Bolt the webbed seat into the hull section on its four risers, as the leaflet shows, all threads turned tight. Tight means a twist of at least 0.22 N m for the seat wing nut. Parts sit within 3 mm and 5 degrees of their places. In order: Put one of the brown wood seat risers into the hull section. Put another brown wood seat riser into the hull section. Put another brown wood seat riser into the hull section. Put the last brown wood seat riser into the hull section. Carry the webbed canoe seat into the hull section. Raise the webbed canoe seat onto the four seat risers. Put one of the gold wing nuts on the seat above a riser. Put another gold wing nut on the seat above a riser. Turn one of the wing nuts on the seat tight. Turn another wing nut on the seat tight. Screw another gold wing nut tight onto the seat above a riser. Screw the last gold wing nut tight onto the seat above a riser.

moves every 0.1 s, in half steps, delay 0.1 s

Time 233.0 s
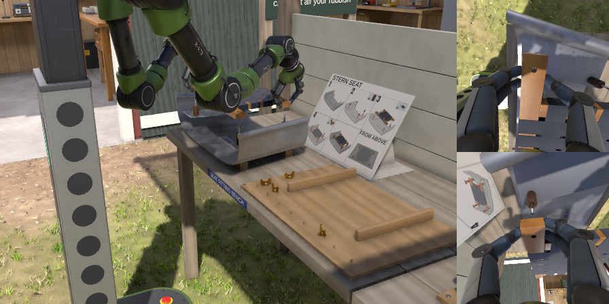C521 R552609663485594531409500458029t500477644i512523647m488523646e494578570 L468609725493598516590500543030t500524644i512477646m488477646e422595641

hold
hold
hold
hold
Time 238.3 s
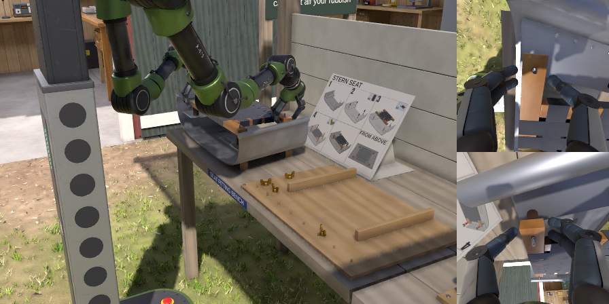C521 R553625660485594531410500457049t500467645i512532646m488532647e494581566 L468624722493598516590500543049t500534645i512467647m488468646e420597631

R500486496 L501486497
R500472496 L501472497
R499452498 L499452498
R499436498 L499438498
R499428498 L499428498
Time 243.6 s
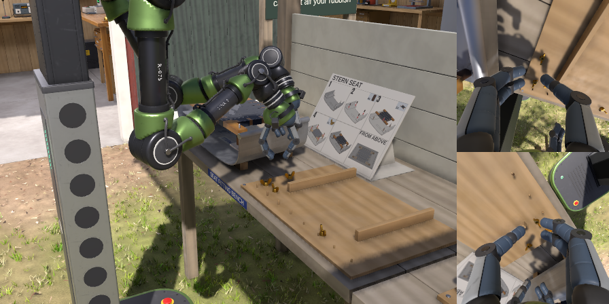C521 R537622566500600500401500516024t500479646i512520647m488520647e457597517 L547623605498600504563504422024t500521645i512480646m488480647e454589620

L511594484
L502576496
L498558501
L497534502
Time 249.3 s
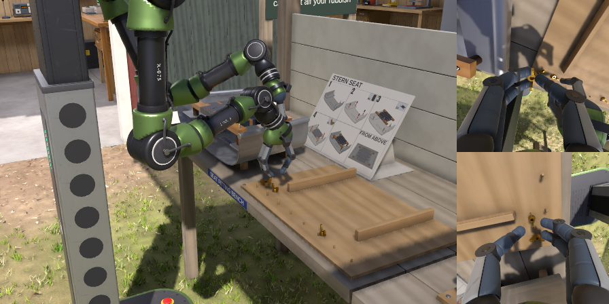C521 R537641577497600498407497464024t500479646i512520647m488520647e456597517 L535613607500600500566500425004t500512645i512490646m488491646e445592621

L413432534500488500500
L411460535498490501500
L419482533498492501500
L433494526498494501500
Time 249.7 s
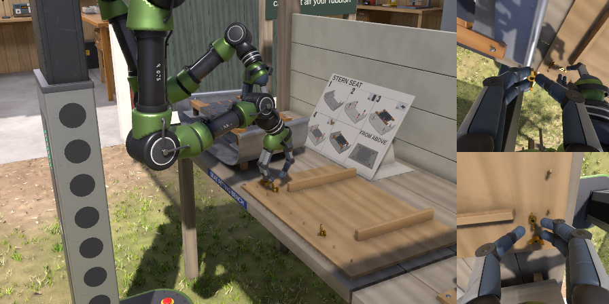C521 R536644578497600499409497458024t500479646i512520647m488520647e456597516 L521602613500600500571500430004t500512645i512490646m488491646e438594623

L449500521500496500500t500489496i500510496
L469500510
L484500505501498502500
hold
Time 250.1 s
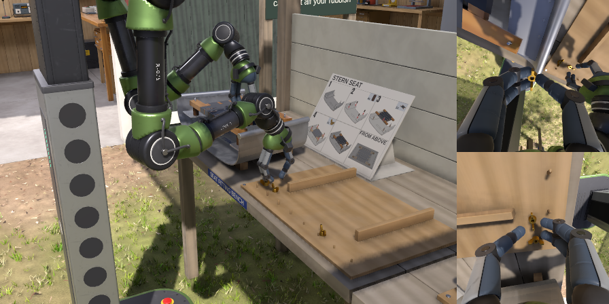C521 R536644578497600499409497458024t500479646i512520647m488520647e456597516 L513602616500600499573499431004t500512645i512491646m488491646e430596623

hold
hold
R500514500498494501500
R500528500498488501500
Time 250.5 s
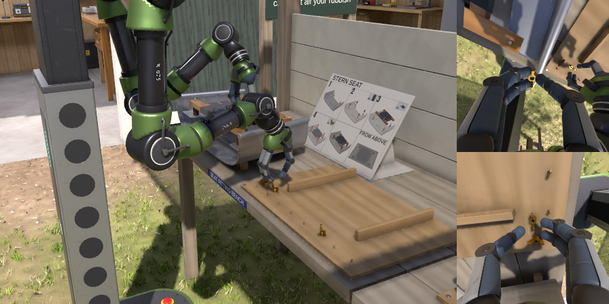C521 R537644578497600499409497458024t500479646i512520647m488520647e456597516 L513602616499600500573500432004t500512645i512491646m488491646e430596623

R500540500
R499544498
R499540498
R497534499
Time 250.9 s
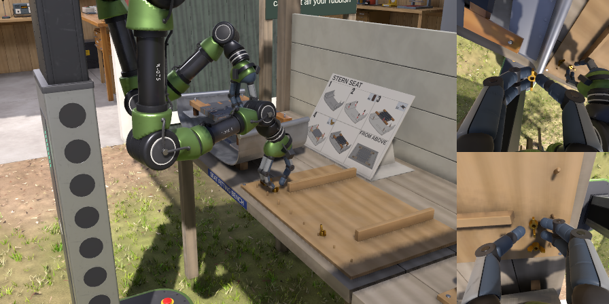C521 R537650577496600498412496453024t500479646i512520647m488520647e456597517 L513602616499600500573500432004t500512645i512491646m488491646e430596623

R497520499
hold
Rt500498500
hold
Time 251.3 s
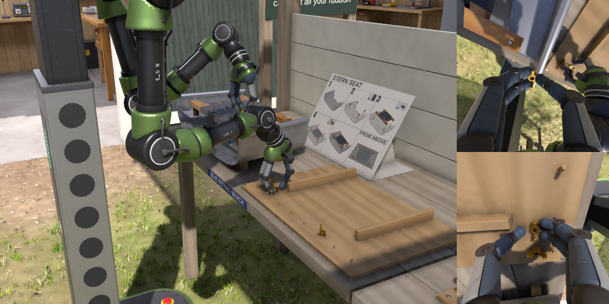C521 R537653578497600498412497453023t500480645i512520647m488520647e455597516 L513602616499600500573500432004t500512645i512491646m488491646e430596623

Rt500498501
hold
Rt500502501i500495500m500495500
R496506498498498501500t500503501
Rt500504501i500495500m500495500
Rt500504500i500495500m500495500
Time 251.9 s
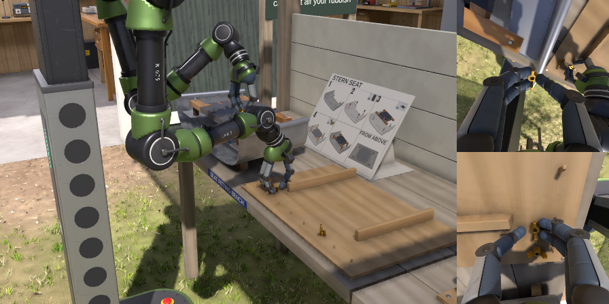C521 R537653578498600498412497453019t500481645i512517647m488517647e455597516 L513602616499600500573500432004t500512645i512491646m488491646e430596623

Rt500505500i500495500m500495500
R493506497t500505500i500495500m500495500
Rt500505500i500495500m500495500
Rt500505500i500495500m500495500
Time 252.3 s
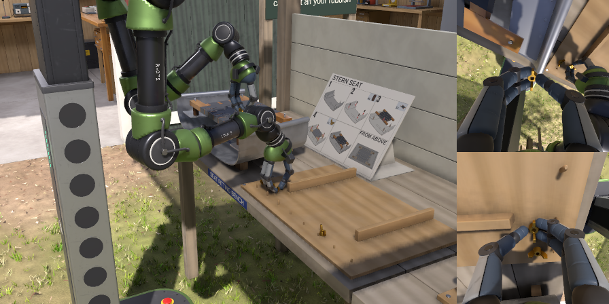C521 R537653578498600498412497453010t500484645i512512647m488512647e455597516 L513602616499600500573500432004t500512645i512491646m488491646e430596623

Rt500501500i500495500m500494500
Rt500504499i500498499m500497499
Rt500509496i500495497m500494497
Rt500514494i500492495m500492495
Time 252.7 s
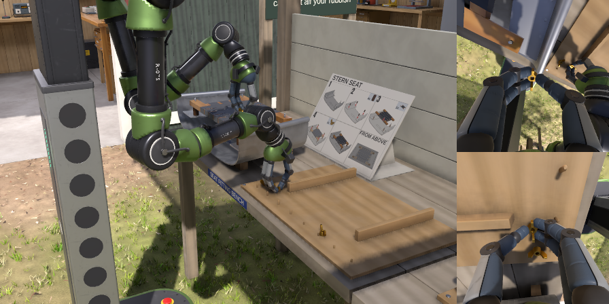C521 R537653578498600498412497453006t500485646i512509647m488508648e455597516 L513602616499600500573500432004t500512645i512491646m488491646e430596623

Ri500491495m500491495
hold
hold
R497494507 L498498523500494500500
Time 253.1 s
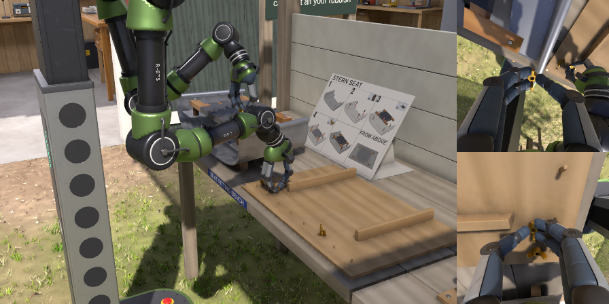C521 R537653578497600498412497453004t500487645i512509646m488508646e455597516 L513602616499600500573500432004t500512645i512491646m488491646e430596623

R498484515498502501500 L499498550500488500500
R503466531500504500500 L501498587500478500500
R509446544500504500500 L502498615502472499500
R511430557500504500500 L502500634503468501500
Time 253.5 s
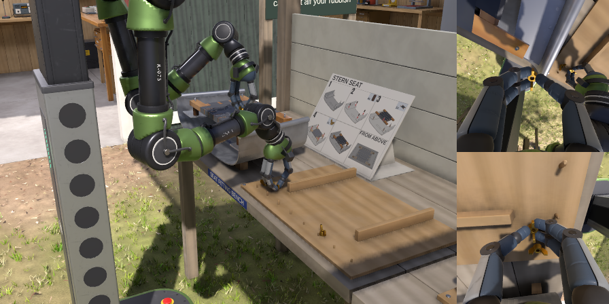C521 R537651580497600498412496453004t500487645i512509646m488508646e457597517 L513602623499600499577500436004t500512645i512491646m488491646e430596624

R513416568500506500500 L500500642503466501500
R512408575500506500500 L502500644501464502500
R514400581500506500500 L502498644503464501500i500511495m500510496
R513398584500506500500 L502498644503464501500
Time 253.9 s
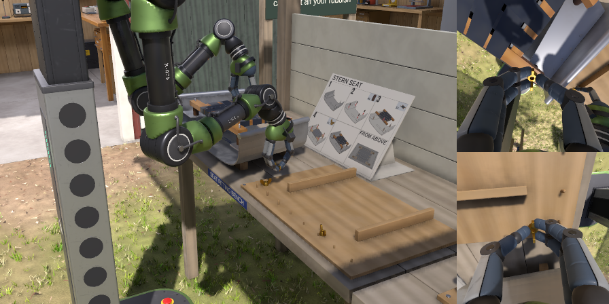C521 R539639590497600498410496456004t500487645i512509646m488508646e464597524 L514602646499600500588501452004t500512645i512491646m488491646e433595629

R514396586500506500500 L503498643503464501500
R514396586500508500500 L502500641501464502500
R515398587 L502500641503464501500
R517406594501506502500 L502500641503466501500
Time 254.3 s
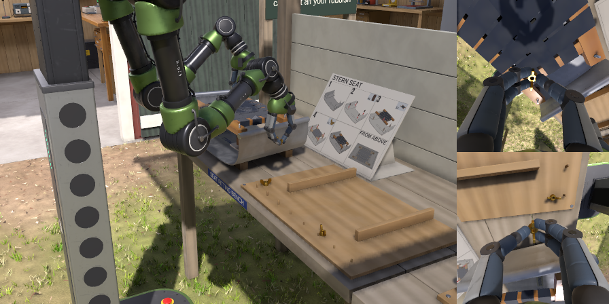C521 R542622604497600498409496459004t500487645i512509646m488508646e475595536 L515602670498600500596502471004t500513645i512491646m488491647e438593636

R517416601501506502500 L502500641503466501500
R519430611500508500500 L502500641503466501500
R520446617500508500500 L502500641501464502500
R522466624 L502500641501464502500
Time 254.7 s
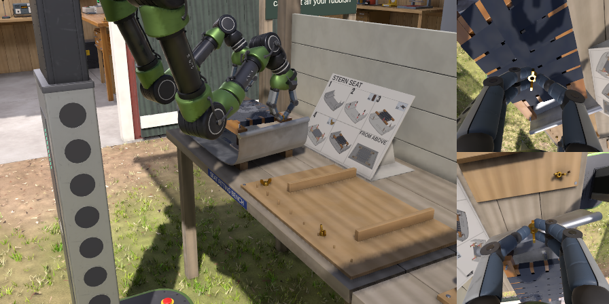C521 R545608621496600498407496463004t500487645i512509646m488508646e485590553 L515603694498600500600502491004t500513645i512491646m488491647e443590646

R523480625502506499500 L502500641503464501500
R522490624502506499500 L502500637503466501500
R521494619502506499500 L502498629503468501500
R519496604502506499500 L503498612503472501500
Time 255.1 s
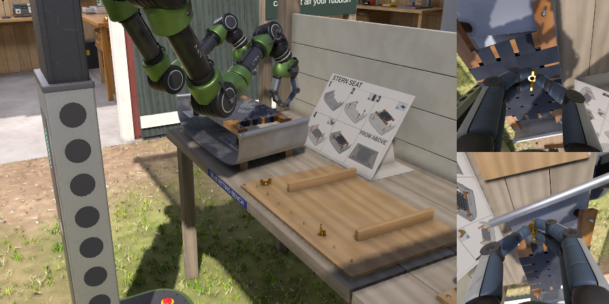C521 R549604642496600498406496466004t500487645i512509646m488508646e492580569 L516603718497600499599503511004t500513645i512491646m488491647e447584658

R515498587 L502498596502476499500
R511498566502504499500 L501498573502480499500
R510498548 L501496554502486499500
R506498527 L500496531503492501500
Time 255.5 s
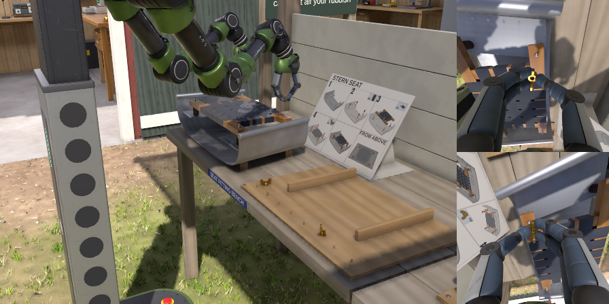C521 R552603659496600498405496469004t500487645i512509646m488508646e496569581 L516603735497600498597504526004t500513645i512491646m488491647e451578667

hold
R498498501
hold
hold
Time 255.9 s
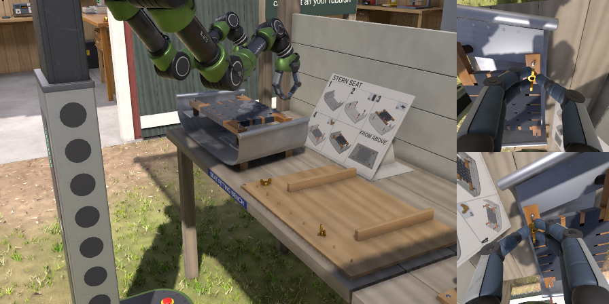C521 R552603663496600498405496470004t500487645i512509646m488508646e497566584 L516603740496600499596504529004t500513645i512491646m488491647e452576670

R499498498
hold
L500498496
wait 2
R500508496 L498506494
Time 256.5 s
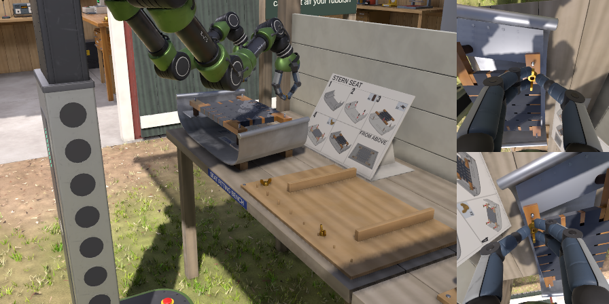C521 R552603663496600498405496470004t500487645i512509646m488508646e497566584 L516603739496600499596504529004t500513645i512491646m488491647e452576669

R500520496 L498518494
R500534496 L497534495
R498544497 L497544495
R497546495 L498546497
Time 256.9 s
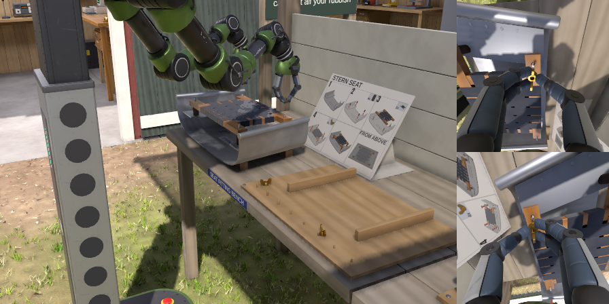C521 R553607663496600498405496470004t500487645i512509646m488508646e497567584 L516607739496600499596504529004t500513645i512491646m488491647e451577669

R497542495 L498540497
R498532497 L499530498
R500522496 L498522497
R501512497 L498512497
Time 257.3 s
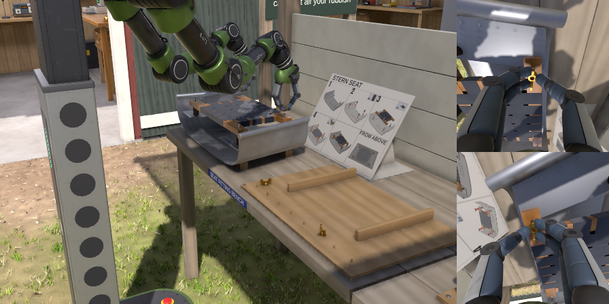C521 R552614663496600498405496470004t500487645i512509646m488508646e496568582 L516614739496600499596504529004t500513645i512491646m488491647e450578667

hold
hold
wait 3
Rt500511496m500490496
R498496494
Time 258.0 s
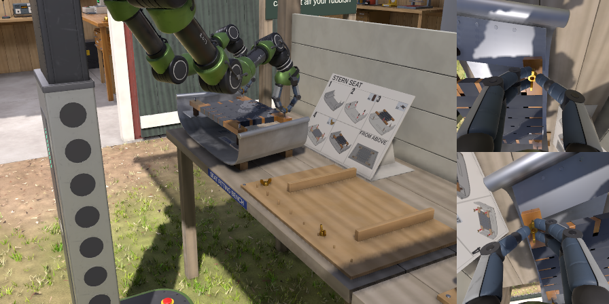C521 R553615663496600498405496470004t500487645i512509646m488508646e496568582 L516615739496600499596504529004t500513645i512491646m488491647e449579667

hold
hold
hold
hold
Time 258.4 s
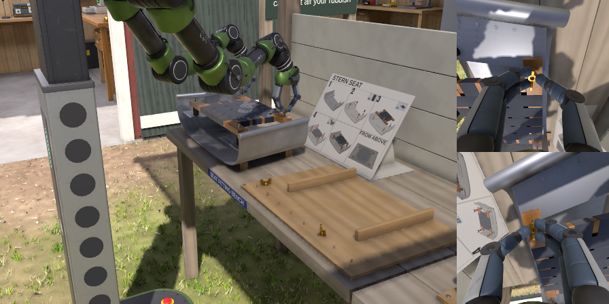C521 R553615662496600498405496470004t500487645i512509646m488508646e496569582 L516615739496600499596504529004t500513645i512491646m488491647e449579667

R499502498 L499500498
R499506498 L499504498
R499510498 L500510500
R499512498 L499512498
R498512497 L499512498
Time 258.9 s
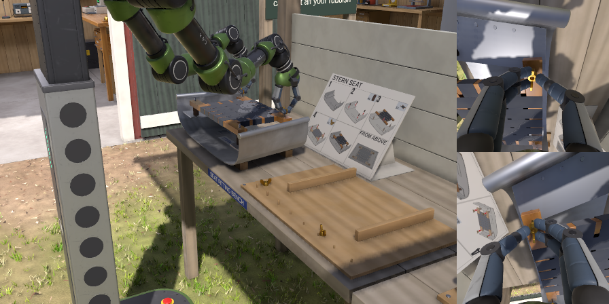C521 R553616662496600498405496470004t500487645i512509646m488508646e496568582 L516617739496600499596504529004t500513645i512491646m488491647e449579667

R498514497 L499512498
hold
L500504496
R500500496
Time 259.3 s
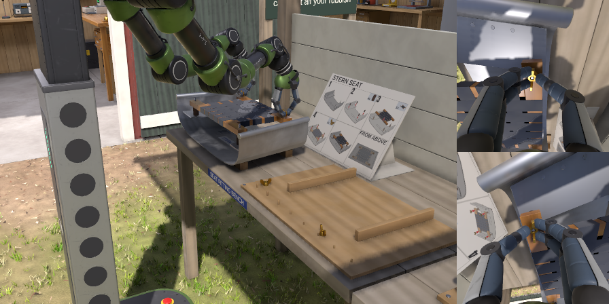C521 R552618663496600498405496470004t500487645i512509646m488508646e496569582 L516619739496600499596504529004t500513645i512491646m488491647e449579667

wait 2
Rt500507497i500494498m500493497 Lt500493498i500506498m500506498
R498500494t500501500i500499500m500499500 L497498495t500499500i500501500m500501500
R495498492t500499500i500501500m500501500 L495498492t500501500i500499500m500499500
R492498488t500498500i500503500m500503500 L491496489t500502500i500498500m500497500
R490498485t500497500i500504500m500504500 L489496486t500503500i500496500m500496500
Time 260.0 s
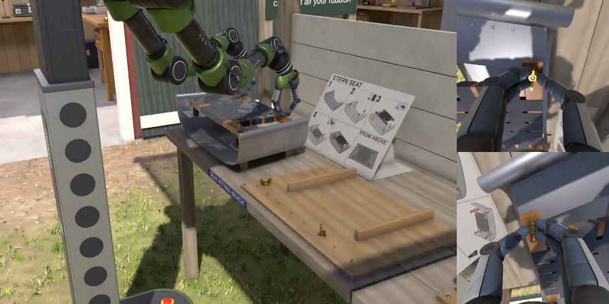C521 R552618662497600499405496470007t500485645i512510646m488509647e496569582 L516619739497600500596503529007t500515646i512490646m488490647e449579666

R488496484t500495500i500507500m500509500 L488494484t500505499i500492500m500491500
R489494486t500487500i500514500m500515500 L489494486t500513499i500486500m500485500
R489494486t500486499 L489494486t500513499
R491496482t500491499 L491496482t500508500m500492500
